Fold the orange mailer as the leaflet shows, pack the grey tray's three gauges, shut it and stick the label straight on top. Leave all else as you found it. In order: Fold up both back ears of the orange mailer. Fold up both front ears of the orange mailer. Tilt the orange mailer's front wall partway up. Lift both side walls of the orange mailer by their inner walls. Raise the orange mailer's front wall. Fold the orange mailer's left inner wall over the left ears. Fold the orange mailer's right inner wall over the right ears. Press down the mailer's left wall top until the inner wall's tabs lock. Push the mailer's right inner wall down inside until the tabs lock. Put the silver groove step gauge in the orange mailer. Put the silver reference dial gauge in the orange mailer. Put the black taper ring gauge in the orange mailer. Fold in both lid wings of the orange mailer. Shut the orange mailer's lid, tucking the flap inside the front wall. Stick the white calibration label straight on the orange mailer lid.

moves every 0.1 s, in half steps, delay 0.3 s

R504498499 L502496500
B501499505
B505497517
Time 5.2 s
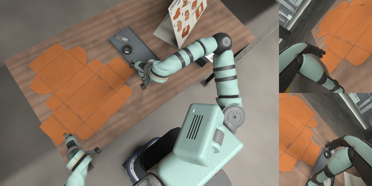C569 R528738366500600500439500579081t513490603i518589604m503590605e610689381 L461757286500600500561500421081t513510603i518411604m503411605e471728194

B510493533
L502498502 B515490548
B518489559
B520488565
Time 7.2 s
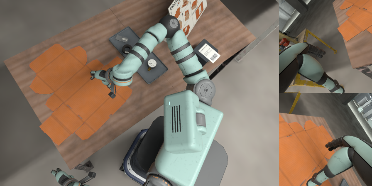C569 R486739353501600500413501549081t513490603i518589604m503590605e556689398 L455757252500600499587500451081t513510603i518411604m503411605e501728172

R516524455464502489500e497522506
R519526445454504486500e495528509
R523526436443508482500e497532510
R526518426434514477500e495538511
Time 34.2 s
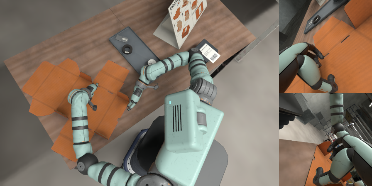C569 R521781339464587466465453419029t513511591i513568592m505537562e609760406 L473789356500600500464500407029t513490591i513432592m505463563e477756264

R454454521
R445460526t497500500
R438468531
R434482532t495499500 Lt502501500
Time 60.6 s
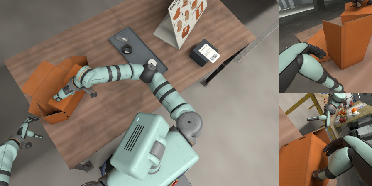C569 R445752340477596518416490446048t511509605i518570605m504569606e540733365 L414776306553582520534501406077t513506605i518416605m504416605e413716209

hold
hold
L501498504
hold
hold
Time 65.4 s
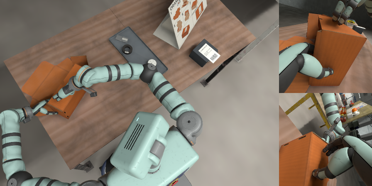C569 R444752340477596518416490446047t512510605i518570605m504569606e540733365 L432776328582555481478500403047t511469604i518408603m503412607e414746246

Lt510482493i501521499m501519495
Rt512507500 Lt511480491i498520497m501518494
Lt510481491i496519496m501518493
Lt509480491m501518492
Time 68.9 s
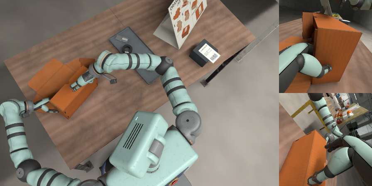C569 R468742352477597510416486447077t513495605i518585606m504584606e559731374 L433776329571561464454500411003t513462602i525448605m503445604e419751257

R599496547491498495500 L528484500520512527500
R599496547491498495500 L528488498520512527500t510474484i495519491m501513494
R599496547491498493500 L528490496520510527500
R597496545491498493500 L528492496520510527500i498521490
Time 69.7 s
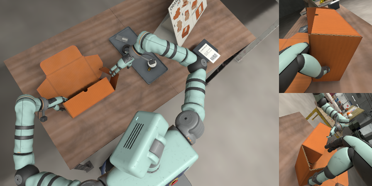C569 R510740371482598497417483447078t513494604i518585606m504584606e599729375 L443772329531592477440500420003t508462602i515448605m504445604e418752252

R557524520485500510500 L525504490522512525500
R537542505484502518500e537548475 L523508491521512523500
R520548495485504524500e529562474 L521506491521510521500i495517492
R509530495490502516500 L513502494514506514500
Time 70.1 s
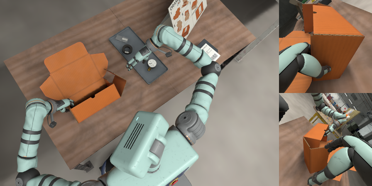C569 R528742380480597489418477448078t513494604i518585606m504584606e615728370 L448772328510599491433500426003t511462602i520449605m504445604e418755249

R501508496
R499500496500500500500 Li498520491
hold
Lt509472482i500521490m500511495
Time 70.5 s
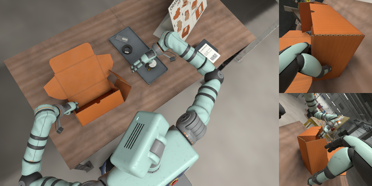C569 R532749379467593481421462452078t513494604i518585606m504584606e622737364 L451773328497600504429501430003t511462602i518448605m504445604e420759246

Li503523489m500509495
hold
L499498494500500502500t502472482i498521490m500504498
hold
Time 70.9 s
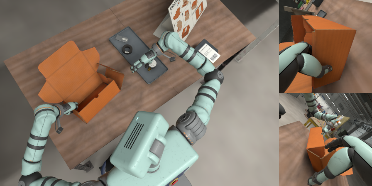C569 R532749379467593481421462452078t513494604i518585606m504584606e622737364 L451774328497600504429500430003t515463603i517447605m503448603e420759246

Lt499472482i497520491
Li498522490
hold
hold
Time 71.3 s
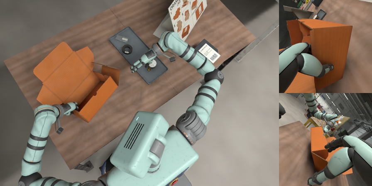C569 R532749379468593481421462452078t513494604i518585606m504584606e622737364 L451774327496600504429500430002t517463602i518447605m503449602e420759246

Le487478496
Lt499473483e470446488
Le466426485
Le468420488
Le475418491
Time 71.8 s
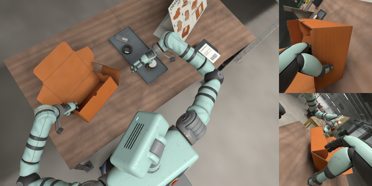C569 R532749379468593481421462452078t513494604i518585606m504584606e622737364 L451774327496600504429500430002t517463602i519447605m503449602e419757245

Le479422497
Lt498473483i498521491e486424500
Le492448503
hold
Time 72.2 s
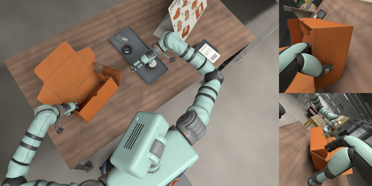C569 R532749379468593481421462452078t513494604i518585606m504584606e622737364 L451774327496600504429500430002t516463602i519447605m503448602e412740242

hold
hold
R505520493492502513500 L507504493510506511500t498473484i498522490m501505499
R509544489484504527500 L517512490521510519500
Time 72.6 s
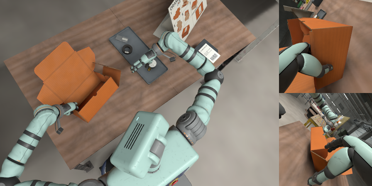C569 R532750379468593481421462452078t513494604i518585606m504584606e622737364 L451774327496600504429500430002t516462602i519447605m502448602e410729242

R512554488482506531500e511590460 L521518489525510523500
R511552490484506529500e500594458 L519516491525512523500t497473483
R507530495488502518500e494560473 L515516490525512523500
R501508496 L513518490527512522500i497521491m500507497
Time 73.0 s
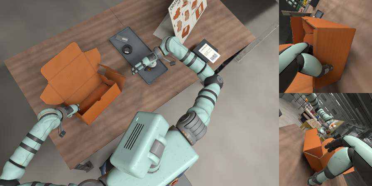C569 R532756378456586475426449457078t513494604i518585606m504584606e624744361 L452776326487598514426500433003t515463603i519447605m503447603e410730240

R499498496500500500500 L515520490527512520500
L515520490525510519500i496519492
L509510493514506512500t501473483i493513495
L504500497505504505500
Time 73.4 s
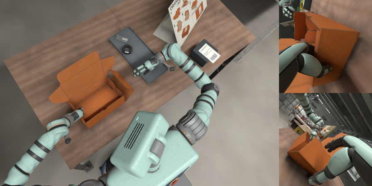C569 R533762377446579470431438462078t513494604i518585606m504584606e624757354 L455780325473590535420500440003t513463603i523448605m503447603e410735235

L500498500t507473484i496515494m501510496
Li497516493
hold
hold
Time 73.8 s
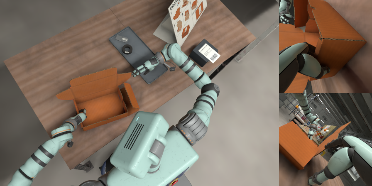C569 R533761377446579470431438462078t513494604i518585606m504584606e624757354 L457782325469584545418500443003t507462602i520449605m502444604e411740232

R504518459495512505500t500506501i500496500m500496500
R509536420487524510500t500506501 Lt508473484
R513540405486528514500t500505500i500496500m500496500
R508540410486526514500t500503500i500497500m500496500
R480536430493520509500i500499500m500499500 L500498498t509473484
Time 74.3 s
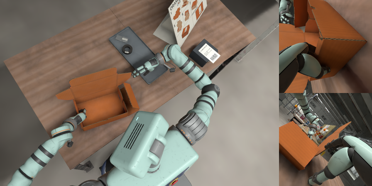C569 R533763374444578471430437465076t513495604i518584606m504583606e627759351 L456782325469584545418500443003t508463602i521450605m502445604e411740232

R453530452505516505500t500515501i500490501m500494500
R439522466513514506500t500499500i500500499m500500499
R438512472517512506500t500510500i500494500m500496499 Lt509472483m501510495
R442498474521512505500t500494499i500503499m500502500
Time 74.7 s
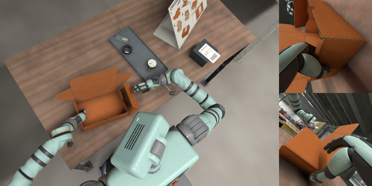C569 R533772356432570476432429485066t513501605i518579606m504579606e635771330 L457781325469584545418500443003t508463602i521450605m502445604e411740232

R448490477527514506500
R455494480529512502500i500504499
R460502485528510496500 Lt510472483
R467510495527510490500t500499500i500501500
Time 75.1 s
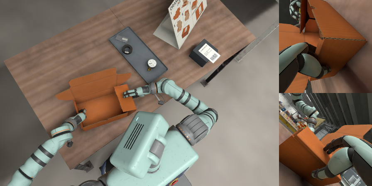C569 R519775350428569492433428483055t513508605i518575606m504576605e628779327 L456782325469584545418500443003t509463602i521450604m503445604e411740232

R474514502526510486500i500499501
R481518509526512484500
R488520514526512482500
R490520518526512480500t500503500i500497500m500499500 Lt511472482
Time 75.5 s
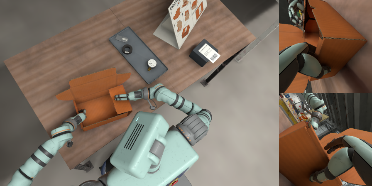C569 R510776348430570513430434474065t512500605i518579605m504578605e622783327 L456782325469584545418500443003t509463603i521450605m503445603e411740232

R490518516524510481500t500507500i500495500m500498499
R495514511516508486500m500498500
Rm500496500
Rt500503501
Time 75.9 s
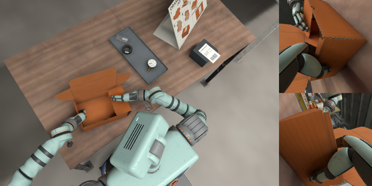C569 R507781351441574532420449469066t512501605i517581605m504578605e615787327 L456782325469584545418500443003t510463603i521449605m503445603e411740232

hold
Rt500501500i501490502m500496500
Rt500502500i501489502m500495500e520470542
Ri501488502e538436582 Lt512472482i495516493m500511495
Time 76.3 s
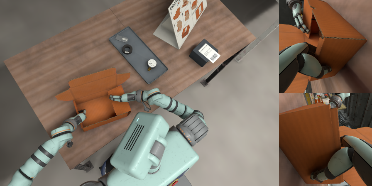C569 R506781352445574539417455468066t513504605i517585604m503580605e613788327 L456782325469584545418500443003t510463603i522449605m503445603e411740232

R501510506t500503500e535418592
Re524416587
Re513418579 Li498519492
Re504420570
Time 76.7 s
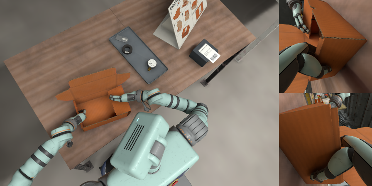C569 R506781352445574539417455468066t512503605i517585604m503580605e618781335 L456782325469584545418500443004t511463603i520449605m503445603e411740232

Re496424561 Li500520491m501510496
Ri501489502e491428554 Li502522490
Rt501501500m501496501e488436544
Rt501500500i501490502 L502498498500498500500t509471482i498518492
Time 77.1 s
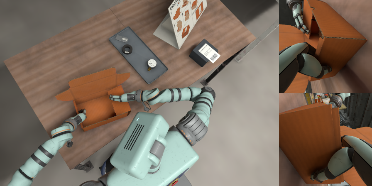C569 R506781352445574539417455468066t512504605i517585604m503580605e622764351 L456782325469584545418500443004t511463603i514448605m502445603e411740232

Rm500497501e494484513
Ri501491502 Li496516493
Ri501490502 Li494514494
Rt500498500i501492502m500499500
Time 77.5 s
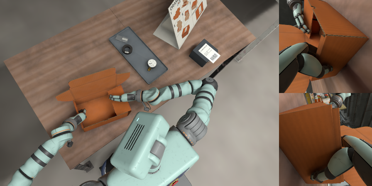C569 R506781352445574539417455468067t512503605i517585604m503580605e621752359 L456781325469584545418500443004t514464603i522450605m503445603e411739232

Rt498488499i501485502m501486500 Li497517493
Rt497492500
Rt497496500
R503508506t498497498i501487501 L500498500
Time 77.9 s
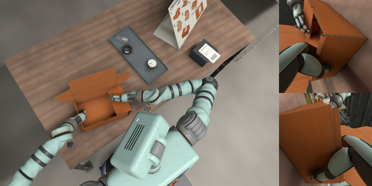C569 R506782352445574538417455468068t512502605i517585604m503580605e620751360 L457782325469584545418500443004t513464603i519449605m503445603e411740232

Rt498497497
Rt499497498
Rt500504501m500489499
hold
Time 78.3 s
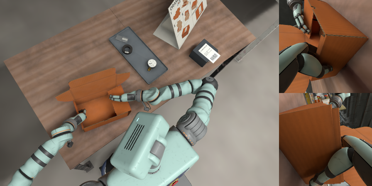C569 R506781352444574538417454467075t509493604i517583604m503579606e621751360 L456782325469584545418500443004t514463603i522449605m503445603e411740232

hold
R501500504498500500500t500499500i501492501m500492499
R496492503495500507500i500498500m500498500
R494490501493500511500t500497499i500502500m500503500
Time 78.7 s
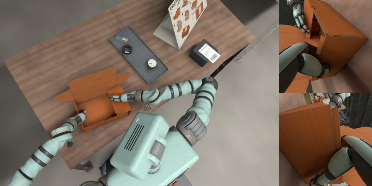C569 R506781352444574538417454467073t508495604i517583604m503578606e620751360 L456782325469584545418500443004t514463603i522449605m503445603e411740232

R494488499494500513500
R497492496
R497498496
R500504498
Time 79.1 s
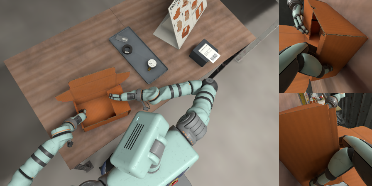C569 R504780352439571535421448468074t508493603i517582604m503577606e621753359 L456782325469584545418500443004t514463603i522449605m503445603e411739232

R502508498
R502510498
R502508500
R502504500
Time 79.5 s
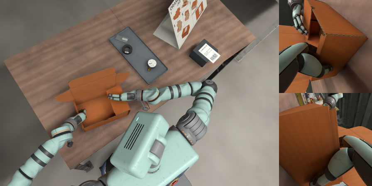C569 R504780352438570535422446469076t508492603i517584604m503579605e621755357 L456782325469584545418500443004t514463603i522449605m503445603e411739232

hold
Lt507472482i495516493m500511495
Ri499499500
hold
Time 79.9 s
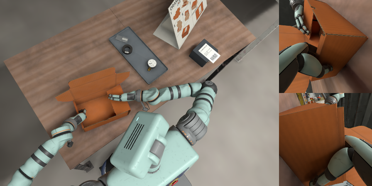C569 R504782352438570535422446469076t508492603i517584604m503579605e622757356 L456782325469584545418500443004t514463603i522449605m503445603e411739232

R496494499500498500500 Li497518492m501510495
R494492497500496500500
R491492495i501500500 Li499519491
R491494495 Li501521490
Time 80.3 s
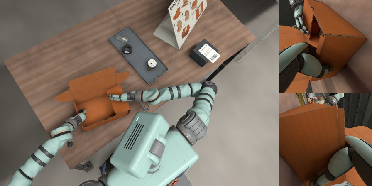C569 R504782352438570534422446469076t508492603i516583604m503579605e622757356 L456782325469584545418500443004t513463603i519448605m502445603e411740232

R493498495
R497500496 Lt507471482i500520491m501509496
R500504498502500498500 Li497517493
R502506500503500494500
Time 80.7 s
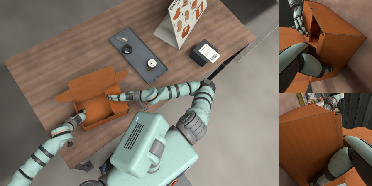C569 R502781352437570533422446468077t508492603i517583604m503579605e620756358 L456782325469584545418500443004t514464603i518449605m503446603e411739232

Li500520491
hold
hold
Ri501493501m501494500
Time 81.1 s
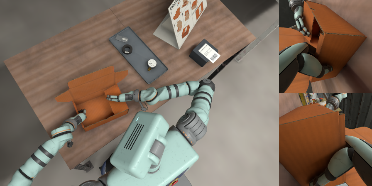C569 R502782352439571534421448467077t508492603i517584604m503579605e619756359 L456782325469584545418500443004t513463603i516448605m503446603e411740232

Ri501481501m501484500 Lt505472482i499519491
Ri502486502m500489502
Ri503488502m500485499
Ri504491502m500484497
Ri504491501m500484496
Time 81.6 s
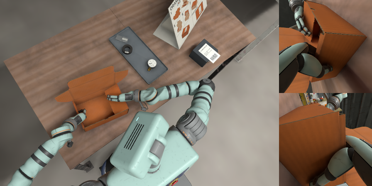C569 R502782352439571534421448467071t508492603i518577605m503573606e619755359 L456782325469584545418500443004t514464603i517448605m503446603e411739232

Ri499488500m500484495
Rt499500500i496485498m501485494
Ri496485497m501485493 Li500520491m500509497
Ri497486496m501487494
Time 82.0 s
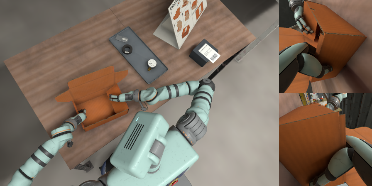C569 R502782352439571534421448467055t509492603i522563607m503555604e619755359 L456782325469584545418500443004t513463603i517448605m503446603e411740232

Rm501488494
Rm501489495 Lt504472483i498518492m501509497
Rm500489496 Lt503478488i499514495m501506498
Rm500492498 Li500515494
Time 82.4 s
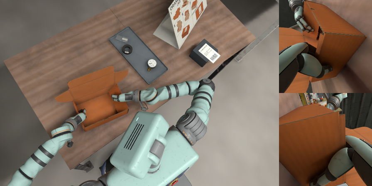C569 R502782352439571534421448467039t508492603i518546605m503541599e619755359 L456782325469584545418500443004t513463603i518449605m502446603e411740232

Rm500496499 Lt504475486i501520492m501508497
Rm500501499 Lt504473483i498519492m500510496
R504500501502500498500m500505499 Li496516494
R510502511505494491500m499509500 Li494513495
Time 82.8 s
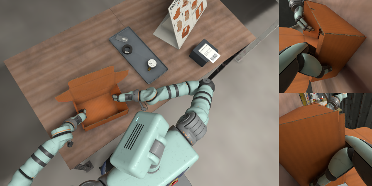C569 R502782351439571534421448467034t508491603i517542603m504534599e618755359 L456782325469584545418500443004t513463603i519448605m503445603e411740232

R513504520506492485500m498508499 Lt504479488i497513495m501507497
R510514517505494489500 Lt505479489
R505524505501498496500i500497499m499498499 Lt505477487i497517493m502508497
R502526502i500493498m501490499 Lt506474484i497520491m502510496
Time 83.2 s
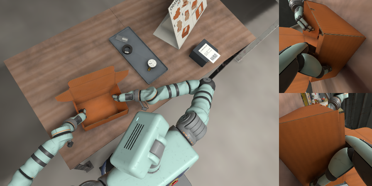C569 R503783352440573534420451464037t508492603i517542603m504541599e619752361 L457782325469584545418500443004t512463602i520448605m501445603e411740232

R504528501i499489496m502491500
R503528504i499488495m502491500 Li499523490m501512496
R503524506504502501500i499490495m502490499 Li502526488
R505510509510500499500i499493496m501489496
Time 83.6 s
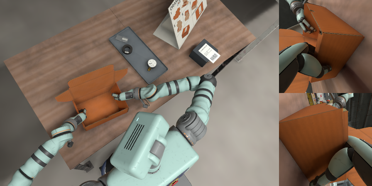C569 R504785354443575533419456462041t508492603i518544604m502545600e618748363 L457782325469584545418500443004t511462602i517447605m502444603e411740232

R510498511514500496500i499499498m501489494 Lt507474485i499523490
R514496510514500496500i499504500m501492492 Li498521491
R514500510510500497500
R511510507i502505503m500501497
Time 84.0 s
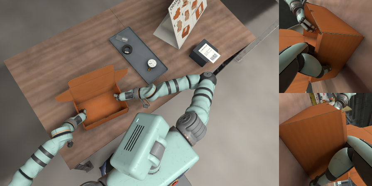C569 R504786354449579533416461463033t508492603i517536601m503538602e616745365 L457782325469584545418500443003t511462602i519447605m502445604e411740233

R506518503m499501497 Lt505475485i499524489m501512494
R505522503i503501502m499500496
R505526503505498503500i501500500m499495494
Ri499499499m501491492
